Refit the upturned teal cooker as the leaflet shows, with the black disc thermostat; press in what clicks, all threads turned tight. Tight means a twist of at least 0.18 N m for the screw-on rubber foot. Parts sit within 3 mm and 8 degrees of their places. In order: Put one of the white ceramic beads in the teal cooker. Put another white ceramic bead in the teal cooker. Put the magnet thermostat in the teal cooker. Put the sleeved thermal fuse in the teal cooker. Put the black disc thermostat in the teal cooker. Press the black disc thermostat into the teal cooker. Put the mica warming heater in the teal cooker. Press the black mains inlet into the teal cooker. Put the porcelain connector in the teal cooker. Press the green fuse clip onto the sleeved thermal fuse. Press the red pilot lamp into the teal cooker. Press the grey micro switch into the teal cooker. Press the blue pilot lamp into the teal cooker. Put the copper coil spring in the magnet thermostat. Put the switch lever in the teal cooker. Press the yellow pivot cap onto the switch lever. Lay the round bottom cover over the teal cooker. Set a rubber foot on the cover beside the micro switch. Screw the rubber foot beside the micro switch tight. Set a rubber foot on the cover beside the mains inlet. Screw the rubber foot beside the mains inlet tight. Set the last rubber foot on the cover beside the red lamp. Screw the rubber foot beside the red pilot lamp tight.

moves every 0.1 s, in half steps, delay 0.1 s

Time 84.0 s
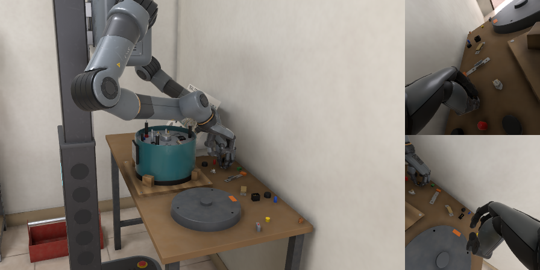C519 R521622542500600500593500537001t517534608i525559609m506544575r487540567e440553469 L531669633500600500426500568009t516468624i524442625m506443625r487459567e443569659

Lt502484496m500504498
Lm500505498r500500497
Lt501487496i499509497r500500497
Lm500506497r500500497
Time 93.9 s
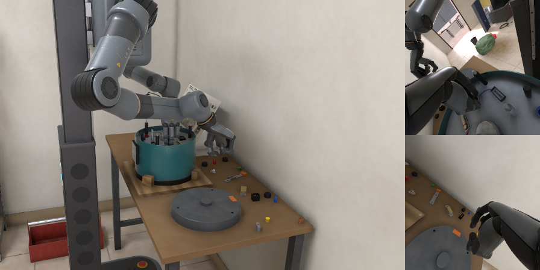C519 R521622542500600500593500537001t517534608i525559609m506544575r487540567e440553469 L472628590501600498480502598011t516470624i524442625m506443625r487460566e408563676

Lt502482495i499508498m500504497r500500497
Lt502478494i499511497m500507497
L500502500500500500500m500507497r500500497
L501500497t502480493r500500497
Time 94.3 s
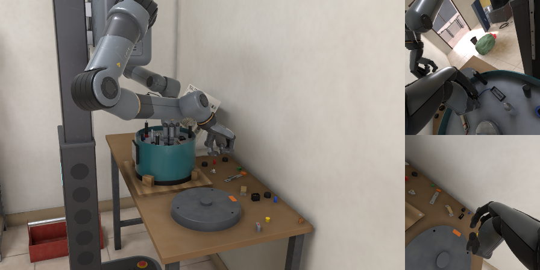C519 R521622543500600500593500537001t517534608i525559609m506544575r487540567e440553469 L472628590501600498480502598008t516468624i524443625m506443624r487460564e408563676

L501498497r500500497
L502496499r500500497
hold
Lr500499497
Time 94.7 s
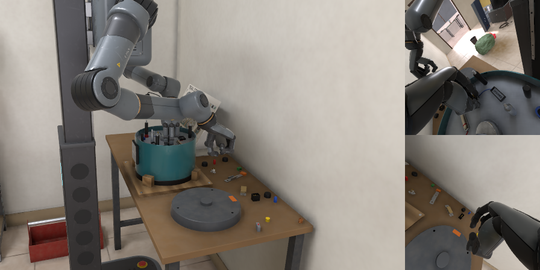C519 R521622543500600500593500537001t517534608i525559609m506544575r487540567e440553469 L472628590501600499480501598008t516468624i524443625m506443624r487460561e408563676

hold
hold
Lt501489497i500505498m500503498
Lt500499500i500500501m500500501r500501501
Lt500501500i500499500m500499500
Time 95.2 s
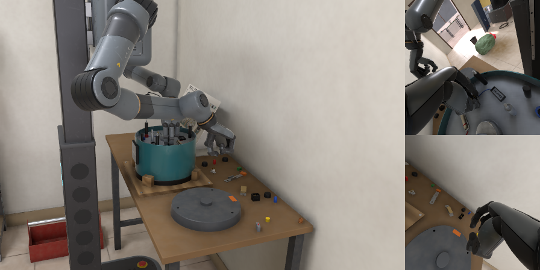C519 R521622543500600500593500537001t517534608i525559609m506544575r487540567e440553469 L472628590501600499480502598009t516468624i524443625m506442624r487459558e408563676

Lt500502500i500499500m500498500
Lt500503499i500498499m500497499
Lt500503500i500497500m500497500
Li501494499m500496500r500500503
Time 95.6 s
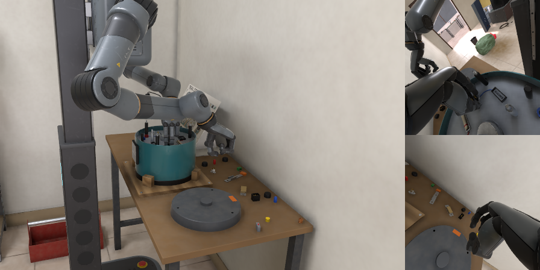C519 R521622542500600500593500537001t517534608i525559609m506544575r487540567e440553469 L472628590501600498480502598014t516471624i525441625m506440624r487460559e408563676

Lt501500500r500500505
Li500498499r500500505
Lt501498499r500500505
L500492500
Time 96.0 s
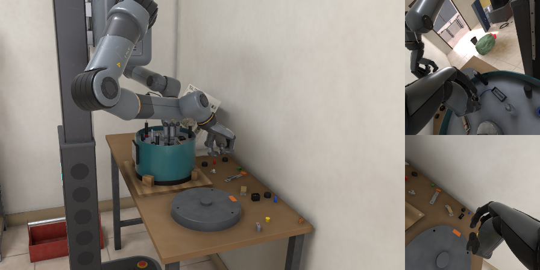C519 R521622542500600500593500537001t517534608i525559609m506544575r487540567e440553469 L472628590501600498480502598018t517471624i525436624m506437624r487460564e408563676

L500476500
L500466500
L499462498
L499468498
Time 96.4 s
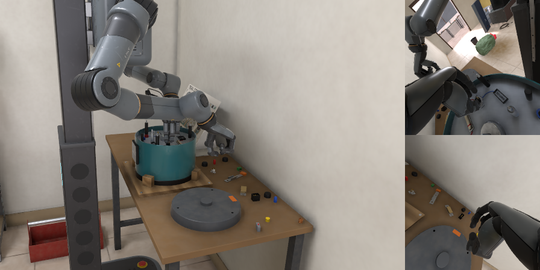C519 R521622543500600500593500537001t517534608i525559609m506544575r487540567e440553469 L472622590501600498480502598017t517470623i525436624m506437624r487460566e408562677

hold
L500498500501500502500
hold
hold
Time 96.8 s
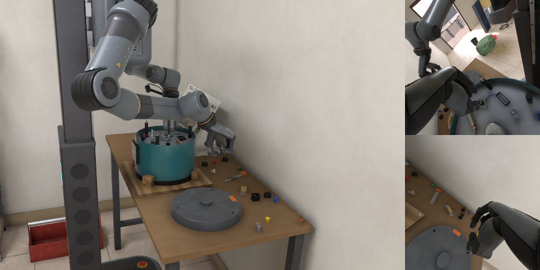C519 R521622542500600500593500537001t517534608i525559609m506544575r487540567e440553469 L472619590501600499480501598017t517470623i525436624m506437624r487460566e408561678

Rt500499501i500502502m500500501
Rt500492508i501511511m500501511
Rt499476515i502529516m500514534
Rt500466514i503539512m500537545
Rt501466506i503532503m500557535
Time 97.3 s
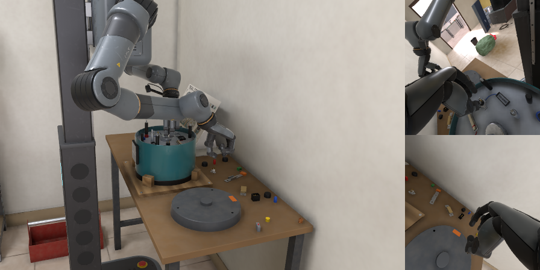C519 R521622542500600500593500537031t516518620i527581624m506550600r487540567e440553469 L472619590501600499480501598017t517470623i525436624m506437624r487460566e408561678

Rt501477499i501515498m500542515
Rt500488497i501506498m500528501
hold
hold
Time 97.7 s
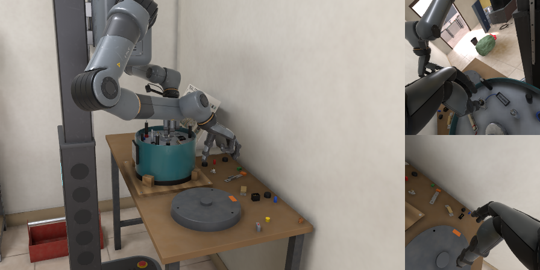C519 R521622542500600500593500537096t517488622i529604624m506603625r487540567e440553469 L472619590501600499480501598017t517470623i525436624m506437624r487460566e408561678

Rt500499500m500502500
hold
hold
R509500506500502500500t500502501i500498501m500498500 L509490513e496496505
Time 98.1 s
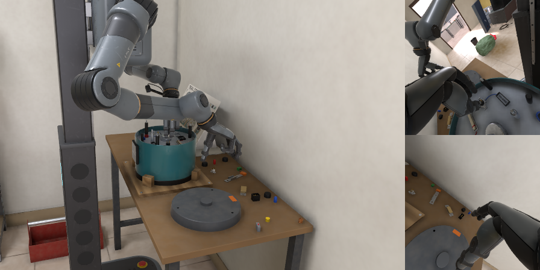C519 R521622542500600500593500537096t517487622i529605624m506607625r487540567e440553469 L472619590501600499480501598017t517470623i525436624m506437624r487460566e408561678

R520500513500504500500t500507502i499493501m500492500 L520482530500496500500e500486514
R533500522500506500500t500511502i499488501m500488500 L529478548500494500500e503474527
R542500528500508500500t500510501i499488500m500488500 L540476565500492500500
R551502534498510501500t500512500i499490499m500488500 L546476578500490500500
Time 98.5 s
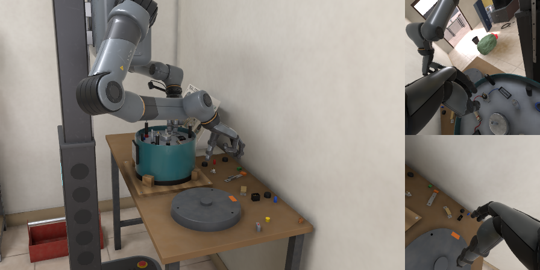C519 R525622545500600500594500534088t517493624i528597625m506599625r487540567e444557472 L476616596501600499478501598017t517470623i525436624m506437624r487460566e408558681

R557504540500512500500t500510500i499490500m500488500 L546476582500490500500
R559508540499512498500t500511500i499488500m500488500 L543478584500490500500
R558512541499514498500t500512500i499488500m500488500 L537480586500490500500
R556516542500514500500t500511500i499488500m500488500 L528480591500488500500
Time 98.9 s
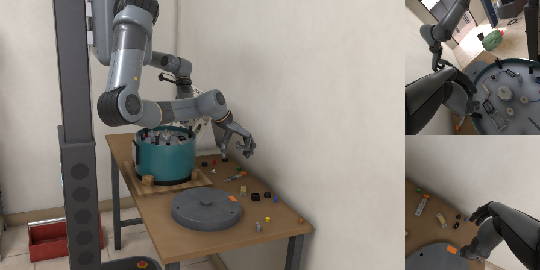C519 R539624554500600499597500525056t517509624i527580625m506582625r487540567e456569485 L486611616501600499470501595017t517470623i525436624m506437624r487460566e409546690

R553518545500514500500t500510500i500495500m500490500e549532557 L518482593500486500500
R548524545500518500500t500509500i500495500m500495500e544528560 L500484593500486500500
R542532547501520497500t500500499m500499500 L484484594500484500500
R529542545501522497500t500504499i500494499m500496499r500501499 L465486589501484502500
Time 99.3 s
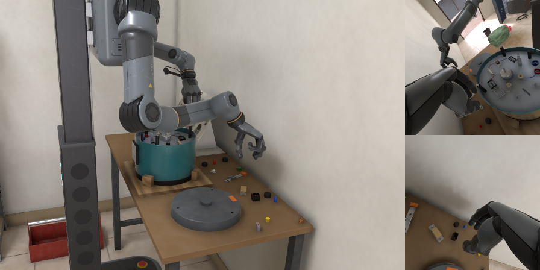C519 R550630564499600500599501512034t517521624i526571625m506571625r487540567e465576499 L489607637501600499460501592017t517470623i525436624m506437624r487460566e402532696

R517550544500522500500t500503500i500499500m500499500r500501500 L450490580501484502500
R501558538500522500500t500504500i500499500m500498500 L444494568500486500500
R486562530501520497500t500500501i500502500m500501500r500500501 L447498554500490500500
R480564520501518497500t500501500i500501500 L457500537500492500500
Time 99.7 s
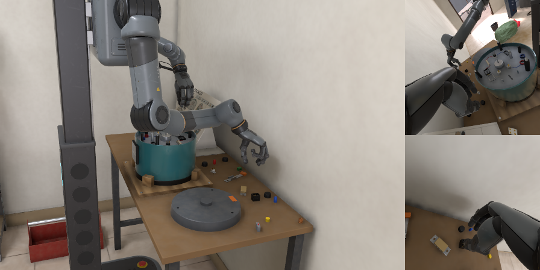C519 R552642573499600500600501495029t517524623i525569625m506569624r487541566e466580512 L478605654501600499450501586017t517470623i525436624m506437624r487460566e392513697

R479562516500514500500e500506529 L470502524500494500500
R483554511500510500500t500501500e513500513 L486502511
R490546507500508500500e518498502 L496500505
R494534502e514498503 L500500500501500502500
